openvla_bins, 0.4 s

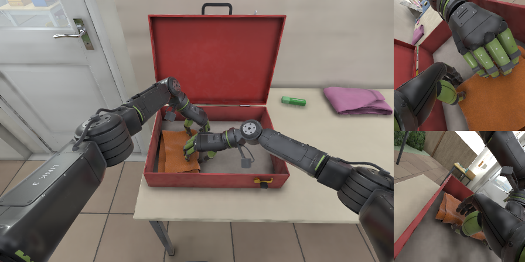R -7 100 676, -41 60 69, -91 -30 -29, 31, tips 15 24 124, 21 70 125, 4 70 125, -12 70 122, -28 71 109. L -6 13 756, -9 66 74, -100 -9 -4, 25, tips 15 -28 124, 21 -68 125, 4 -68 125, -13 -66 122, -28 -68 109. Base. Head 0 48. Camera 612, 0 -67 -74

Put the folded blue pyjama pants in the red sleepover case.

129 127 127 128 128 128 80 128 128 128 128 128 128 128 128 128 128 128 128 128 128 128 128 127 126 128 128 128 79 128 128 128 128 128 128 128 128 128 128 128 128 128 128 128 128 128 128 128 128
